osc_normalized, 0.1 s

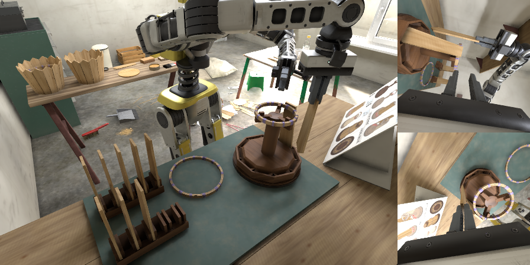R 539 -79 272, 1 0 -100, -75 -67 0, 5. L 393 37 233, 40 -92 0, 0 0 100, 26. Base. Camera 702 -682 568, -57 57 -59, 72 70 -1

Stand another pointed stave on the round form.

[-0.029, 0.049, -0.037, 0.000, 0.000, 0.000, 1.00, 0.000, 0.000, 0.000, 0.000, 0.000, 0.000, 0.53, 0.000, 0.000, 0.000]
